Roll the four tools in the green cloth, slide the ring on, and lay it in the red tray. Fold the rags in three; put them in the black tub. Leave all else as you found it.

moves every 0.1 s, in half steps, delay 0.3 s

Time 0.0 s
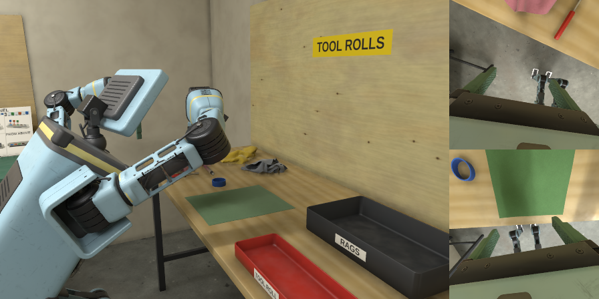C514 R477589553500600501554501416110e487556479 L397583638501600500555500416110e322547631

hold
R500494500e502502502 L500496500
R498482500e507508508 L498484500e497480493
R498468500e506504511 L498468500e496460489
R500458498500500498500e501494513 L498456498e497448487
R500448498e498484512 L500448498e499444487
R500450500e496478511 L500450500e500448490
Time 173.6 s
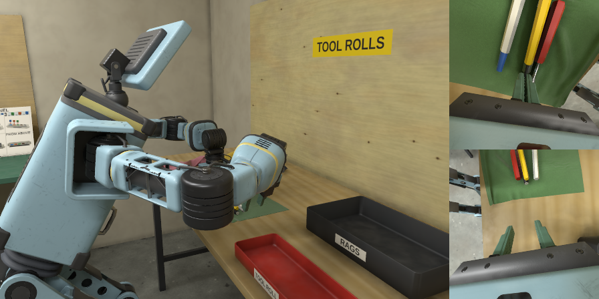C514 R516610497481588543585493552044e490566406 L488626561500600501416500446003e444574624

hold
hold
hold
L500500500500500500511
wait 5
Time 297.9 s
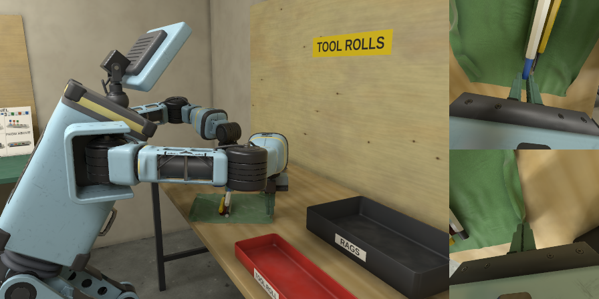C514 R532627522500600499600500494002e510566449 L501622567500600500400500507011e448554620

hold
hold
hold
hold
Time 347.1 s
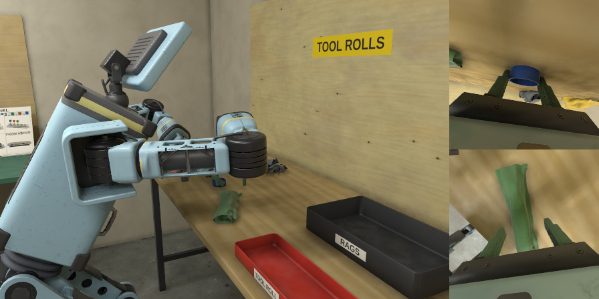C514 R502609543501598521600500494080e511559455 L491628609565571528461500592057e415559651

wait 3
L500496500
L500492500
R500500502 L500488500
R500500502500500500503 L500484500500500502500
R499502504 L500480500
R501502504 L500478500497500504500
R501500506 L500480500e496476501
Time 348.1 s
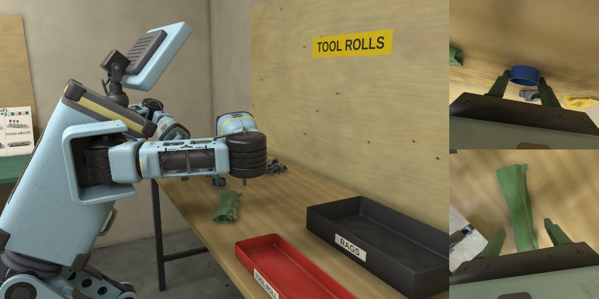C514 R502609543501598521600500494081e511559455 L491626609564571528460500592057e414557651

R499500506 L500482500499500504500e500478500
R499500506 L500484500499498506500
R499502506 L502484500496496507500
R498502508 L504486501492492511500
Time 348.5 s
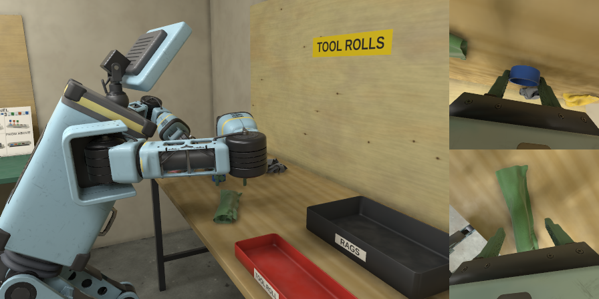C514 R502609544501598520600500494083e511559456 L491622609563573527460500592057e413553651

R500502508500500500503 L504486501490488516500
R500500508 L504486501488486520500
R498500508 L506486501485482521500
R498500510 L506486499485480523500
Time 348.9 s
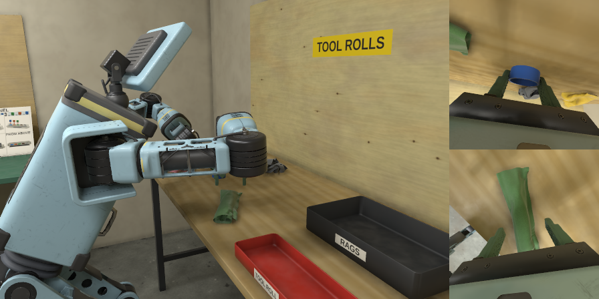C514 R501610546501598520600500494084e511560458 L492618609557578526456501590057e414550650

R500502510 L505488497485480525500
R500502510 L505488497483478525500
R500504512 L507490497483476525500
R499504516502500500500 L506494499483478523500
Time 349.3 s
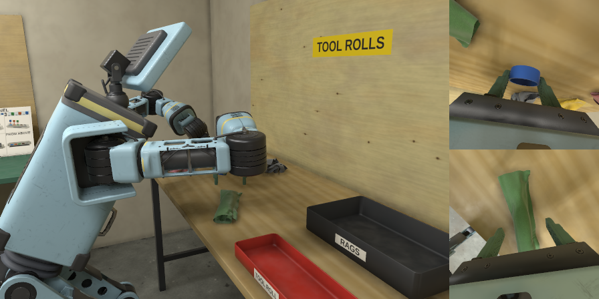C514 R501610548501598520600500494086e511560460 L493615609539589524444502583057e419546647

R498504520502500500503 L507494497483480523500
R499504524 L505496495483480521500
R499506526502500500500 L503498495484482519500e519502488
R501508527 L503502495482482517500
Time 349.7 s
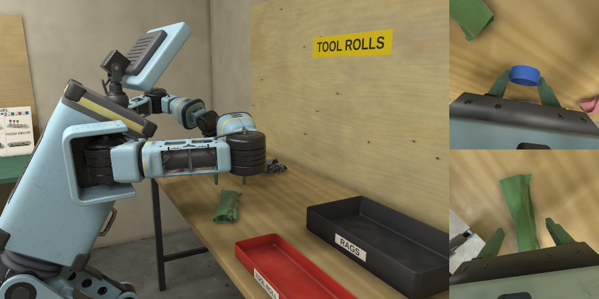C514 R501611550501598521600500494086e511560463 L494613608519597516431501572057e424546644

R500508529502500498500 L505502495481482514500
R500512529502500498500 L506506493481482514500
R500510529 L508504493479482514500
R500510529502500500500 L508504493479480514500
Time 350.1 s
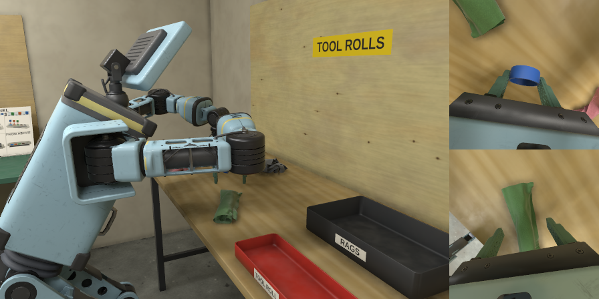C514 R501612556501598522600500494089e510561468 L495613607504600505422500562057e427548642

R498510528504500501500 L506504493479480512500
R499510526e498500520 L506504493477482512500
R499510524502500500503 L508504491477482512500e505514497
R501510523 L506504491478482510500
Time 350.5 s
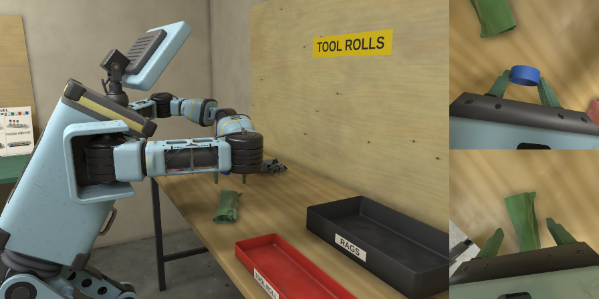C514 R501614563501597524600500494089e510563473 L497614606494599489413500550057e429552641

R500510520502500498500 L508502489480482508500
R499514514 L506508491480484508500
R500510510 L506504491480486506500
R501512506 L504504491482486507500
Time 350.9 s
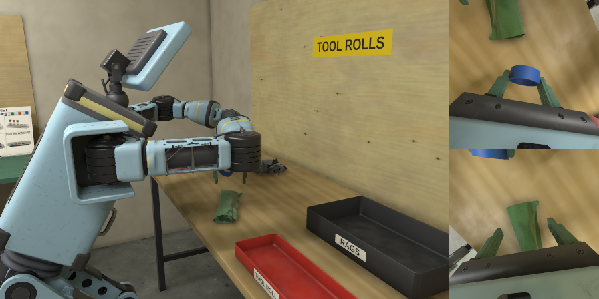C514 R501617568501597525600500494092e509563478 L498615603488594469407501536057e431556640

R500512502 L504506491484488507500
R500514500 L504506489485490505500
R500516502 L503508486485490503500
R502518502 L504508489485488503500
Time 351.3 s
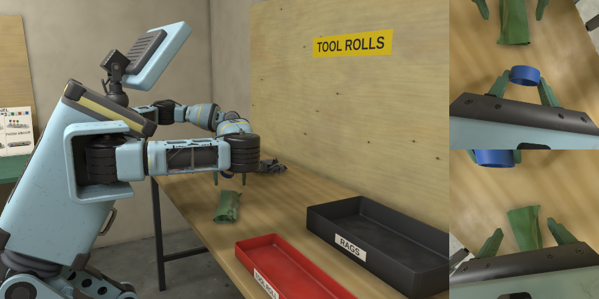C514 R501619570502597525600500494092e509565479 L499616602488589457404500528057e431560640

R500518502 L504510489483488503500
R500520500 L504510489483488503500
R500518500 L504510489485490503500
R500518500 L506508489487490503500
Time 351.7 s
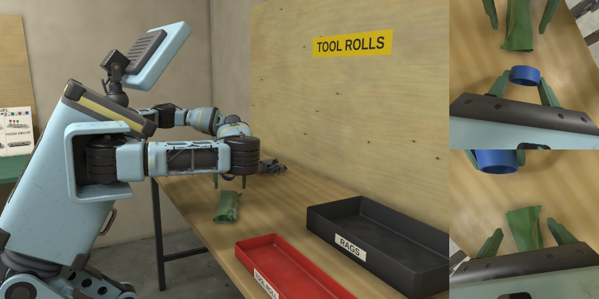C514 R501623570502597525600500494092e509567479 L500617599489583446402500520057e430564641

R500516500 L504508489487490501500
R500514500 L504506489487492501500
R500512500500500500497 L502506492490494500500
R500510500500500500497 L501504494492494500500
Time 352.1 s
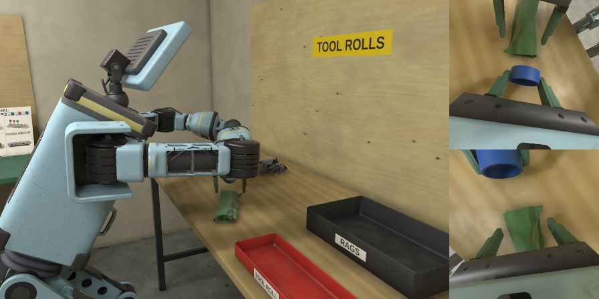C514 R501627570502597525600500494092e508569479 L501620597492577436401500512057e430568641

R500506500 L501502496494494501500
hold
L500500500498500500500
hold
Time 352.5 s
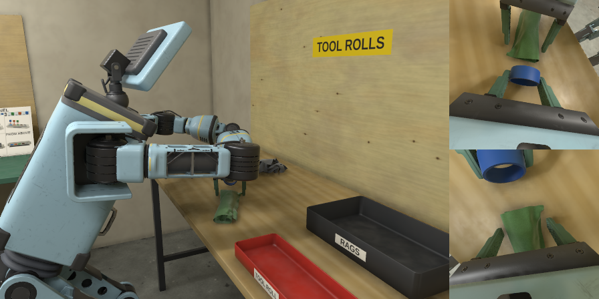C514 R501629570502597525600500494089e508570479 L502621595495572430400500507057e428571642

hold
hold
hold
R500502500
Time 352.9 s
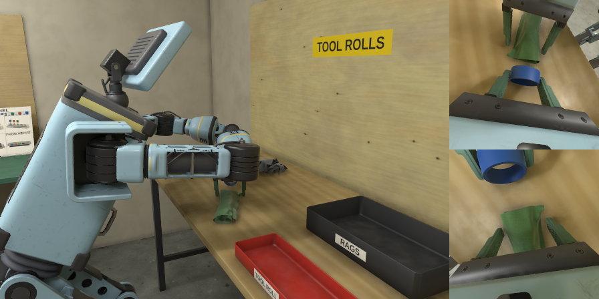C514 R501629570502597525600500494089e508570479 L502621595496571429400500506057e428571642

R500504500500500500497
R500506500
hold
R500502500
R500502500500500500495
hold
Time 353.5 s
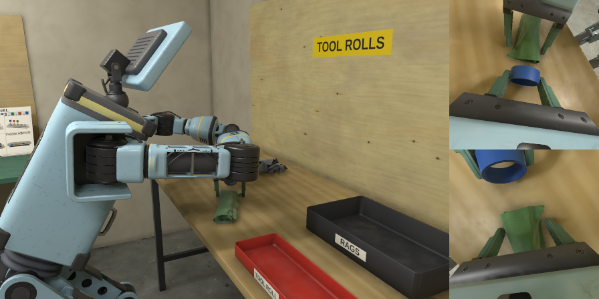C514 R501630570502597525600500494086e508571479 L502621595496571429400500506057e428571642

R500500500500500500495
hold
R500500500500500500495
hold
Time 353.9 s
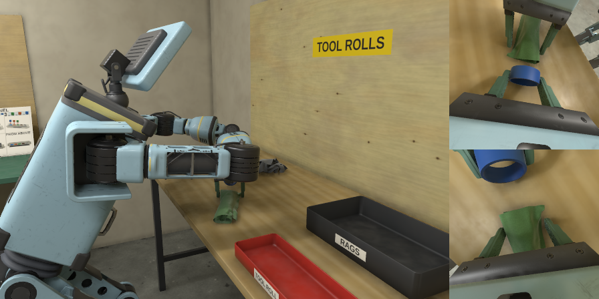C514 R501630570502597525600500494076e508571479 L502621595496571429400500506057e428571642

R500500500500500500495
hold
R498500500
hold
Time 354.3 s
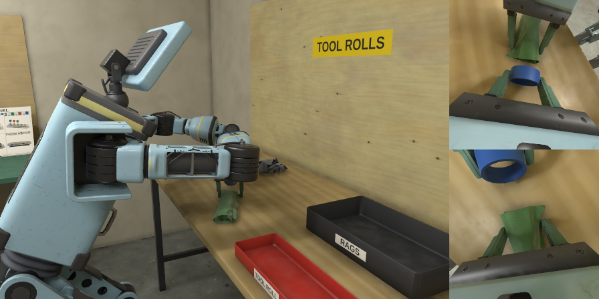C514 R501630570502597525600500494066e508571479 L502621595496571429400500506057e428571642

hold
R500500500500500500492
hold
R500500500500500500503
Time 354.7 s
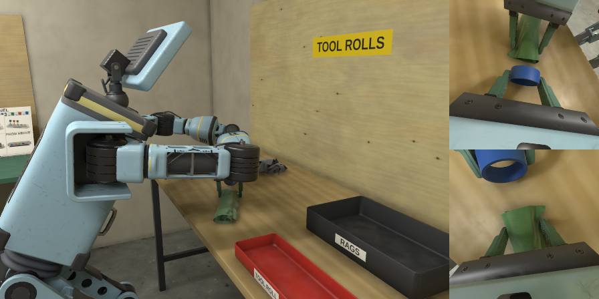C514 R501630570502597525600500494060e508571479 L502621595496571429400500506057e428571642

hold
R500500500500500500492
hold
R498500502
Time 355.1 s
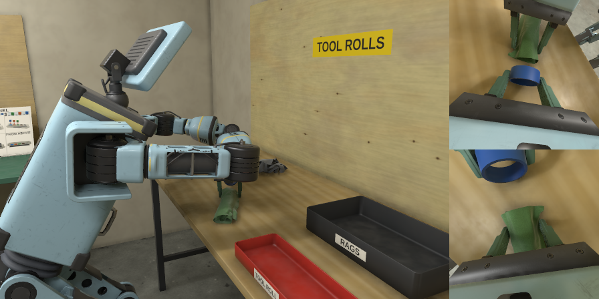C514 R501630570502597525600500494061e508571479 L502621595496571429400500506057e428571642

hold
hold
R500500500500500500496
hold
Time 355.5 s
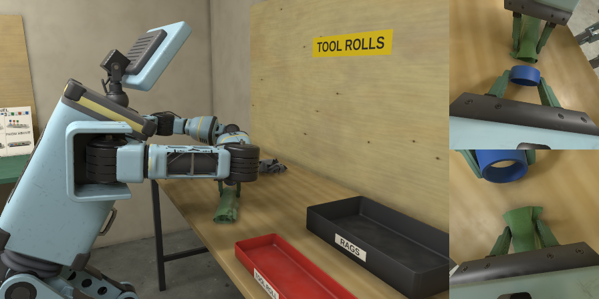C514 R500630570502597525600500494053e508571480 L502621595496571429400500506057e428571642

R500498500
hold
R498500500500500500494
hold
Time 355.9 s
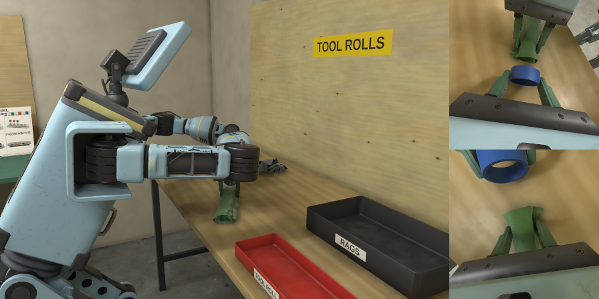C514 R500630570502597525600500494049e508571480 L502621595496571429400500506057e428571642

hold
hold
R500498500500500500495
hold
hold
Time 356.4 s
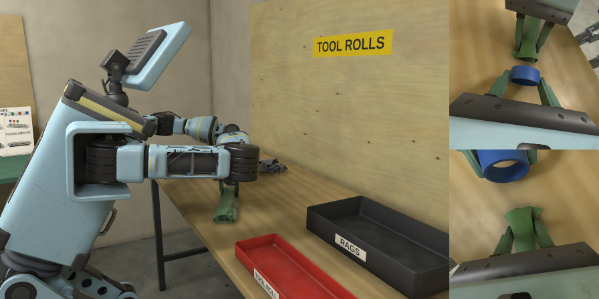C514 R500630570502597525600500494043e508571480 L502621595496571429400500506057e428571642

hold
hold
hold
R500500500500500500496
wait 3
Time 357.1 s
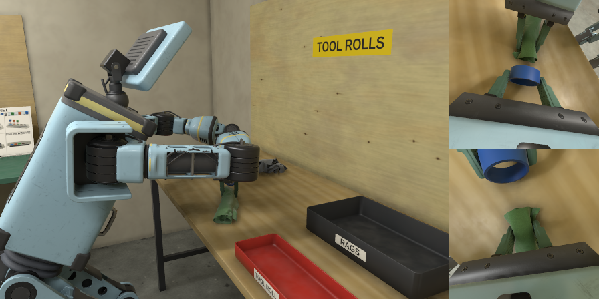C514 R500630570502597525600500494038e508571480 L502621595496571429400500506057e428571642

R500500500500500500495
hold
hold
hold
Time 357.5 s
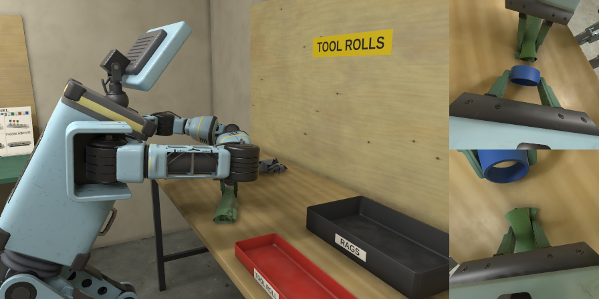C514 R500630570502597525600500494029e508571480 L502621595496571429400500506057e428571642

R498500500500500500495
hold
hold
hold
R500502500500500500496
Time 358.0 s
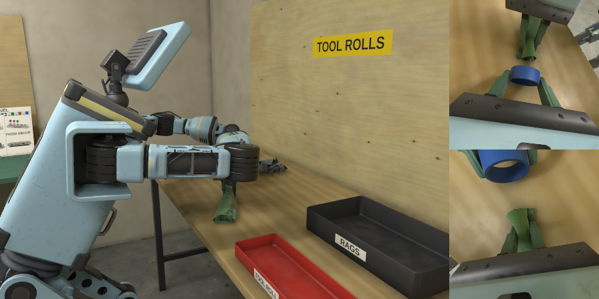C514 R500630570502597525600500494024e508571480 L502621595496571429400500506057e428571642

hold
hold
hold
R500500500500500500495
hold
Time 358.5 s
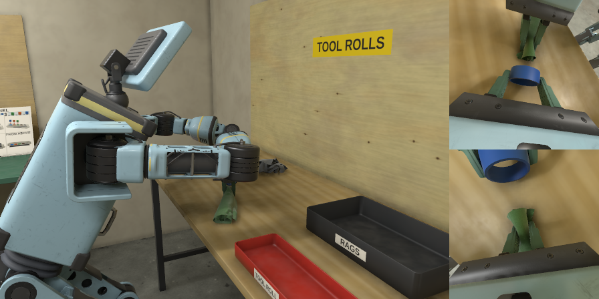C514 R500630570502597525600500494020e508571480 L502621595496571429400500506057e428571642

hold
hold
R498500500500500500495
hold
R500500500
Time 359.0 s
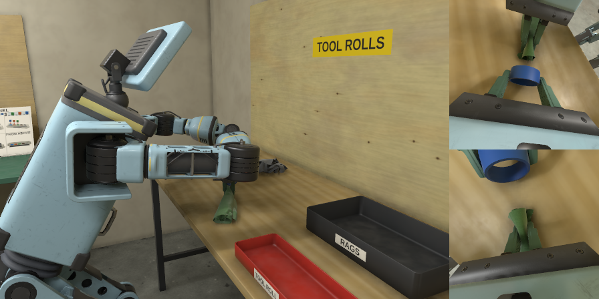C514 R500630570502597525600500494015e508571480 L502621595496571429400500506057e428571642

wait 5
R500500500500500500497
L500500498
Le502492500
R500500500502500500503
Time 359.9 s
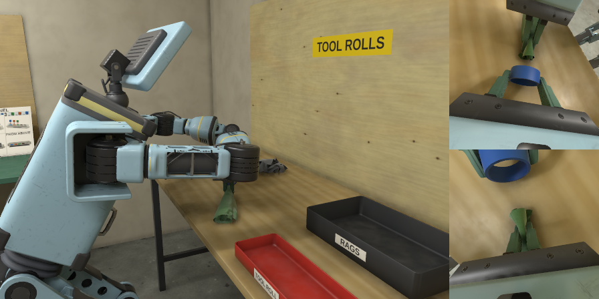C514 R500630570502597525600500494011e508571480 L502621595496571429400500506057e428571642

R500500500502500500497
R500500500500500500497 L500502500
L500502498
L501502496
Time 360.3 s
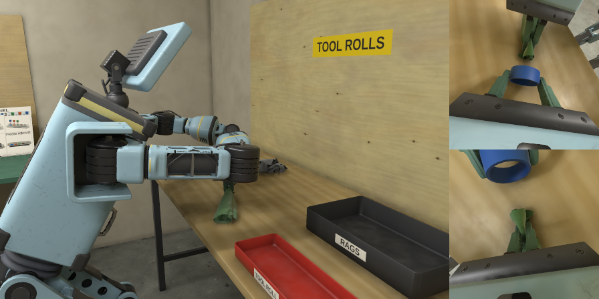C514 R500630570502596526600500494005e508571479 L502621595495571429400500506057e429570642

R500500500500500500497 L499502496
L499504496
L499504494
R500500500500500500504 L500504492
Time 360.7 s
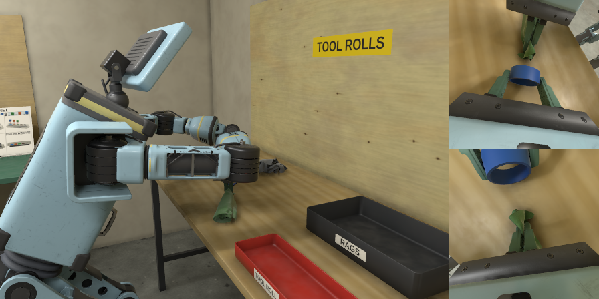C514 R500630570502597526600500494004e508571479 L502621594495571429400500507057e429571642

L500506490
R500498500 L498506489
R500496500 L499506487
R500494500 L500504488
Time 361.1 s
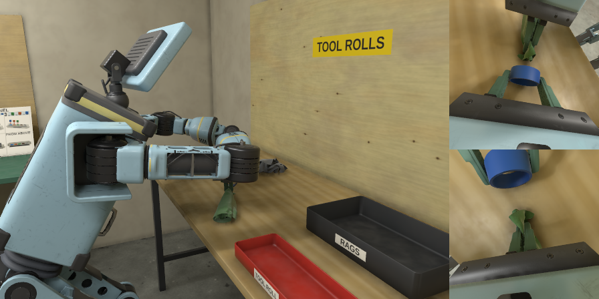C514 R500630570502597526600500494004e508571479 L502622592496571429400500506057e429571641

R500492500 L500504488
R500492498 L498504489
R500492498 L498506489
R500492500 L500504490
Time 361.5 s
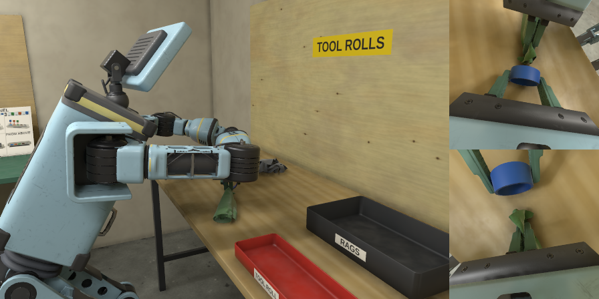C514 R500629570502597526600500494004e508571479 L502623590496571429400500506057e429572641

R500494500 L500502492
R500496500
L500502498
R500498500
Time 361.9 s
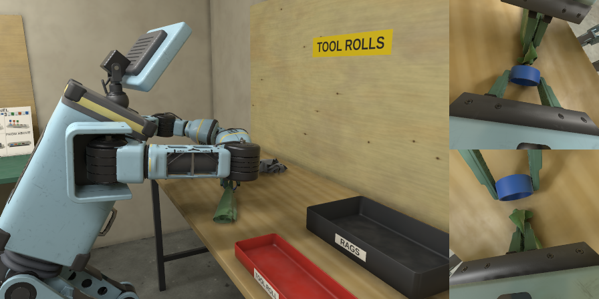C514 R500627570502597526600500494004e508570479 L501624588495571429400500506057e429572641

hold
hold
hold
L498498498496500499500
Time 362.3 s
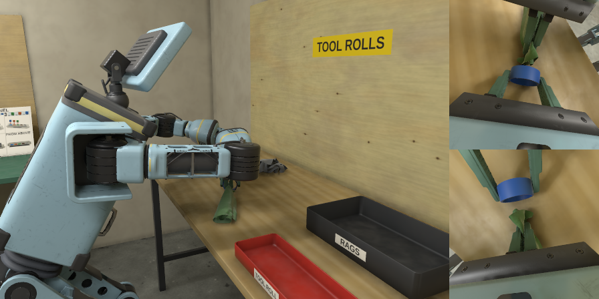C514 R500627570502597526600500494004e508570479 L501624587496571429400500506057e429573641

L499498496492500500500
L500500492487500501500
R500500500502500500500 L500500490487500501500
L498500489490500500500
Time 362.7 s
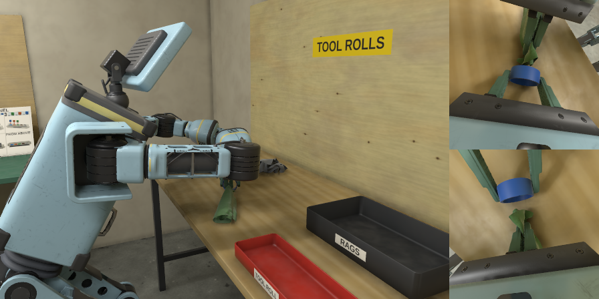C514 R500627570502597526600500494004e508570479 L501624587496569427400500506057e429573641

L498500489490500500500
L498500489492500500500
R500500500502500500500 L500500490494500501500
L500500490496500501500
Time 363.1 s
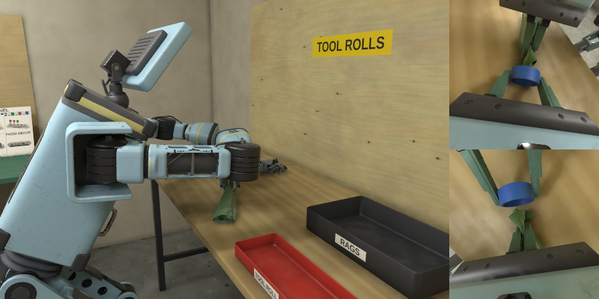C514 R500627570502596527600500493004e509570479 L501624585495562422400500506057e429577640

R500500500502500500500 L500500492496500501500
L500500492496500499500
R500500500502500498500 L500500492496500499500e500498500
L499498494
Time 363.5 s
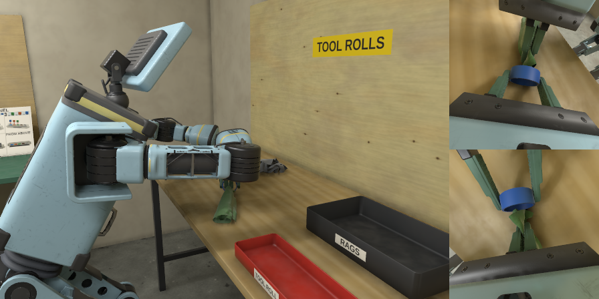C514 R500627570501596528600500493004e509570478 L501624583495559419400500506057e429578640

R500500498502500500500 L499498496
L499500496
R500500500502500500500 L498498498
L498496498502500500500
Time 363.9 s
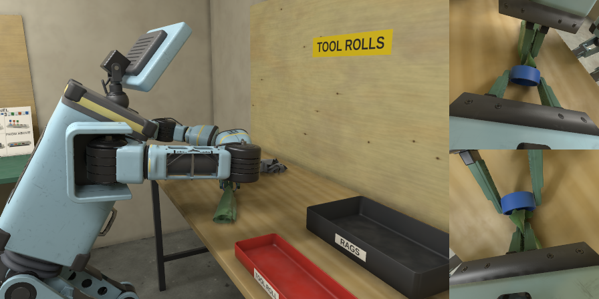C514 R500627570502596529600500494004e509571477 L501624581495558418400500507057e429578640

L498494500504500501500
L498496498504500499500
L500496500504500499500
L500498500
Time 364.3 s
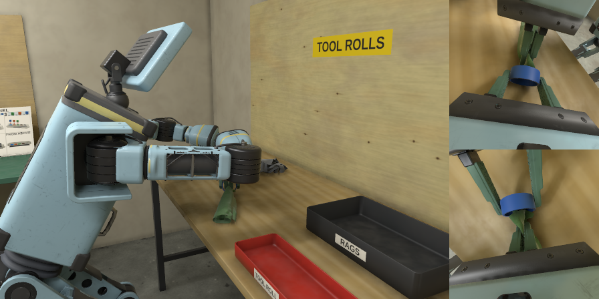C514 R500627570502595530600500494004e509571477 L500623581495559420400500506057e429577640

hold
hold
hold
R500500500502500500500
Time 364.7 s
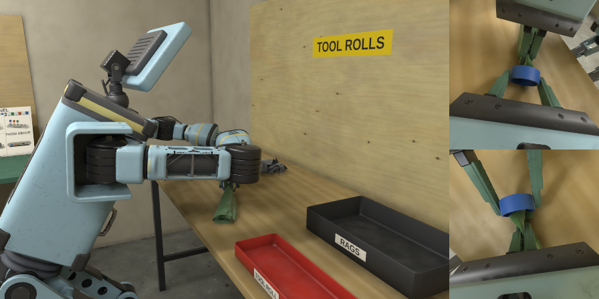C514 R500627570502595530600500494004e509571477 L500623581495560420400500506057e429576640

L500500498502500500500
R500500500502500498500e501494496 L501500496
R500498500502500498500 L502498492502500498500
R500498500 L500500492504500499500
R500500500504500501500 L500500492
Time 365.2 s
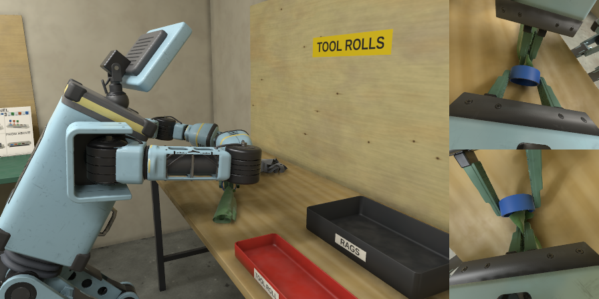C514 R500627570502595531600500493004e509571476 L500623580495561421400500506057e429576640

L500500492502500500500
R500500500504500501500 L500502492502500500500
L499502494504500501500
R500500500502500498500 L499500494
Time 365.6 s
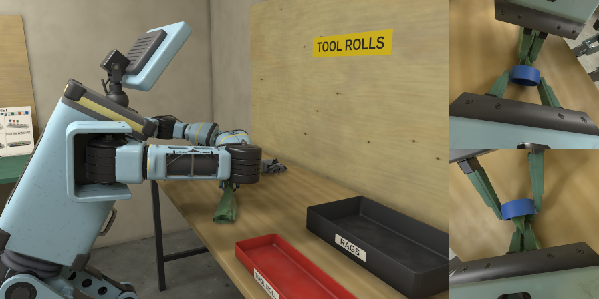C514 R500627570502594534600500493004e509571475 L500623578495563422400500506057e430575640

R500500500502500498500 L500500492502500498500
R500500500504500501500 L499502494502500498500
L499500496502500500500
R500500500502500500500 L501500496502500500500
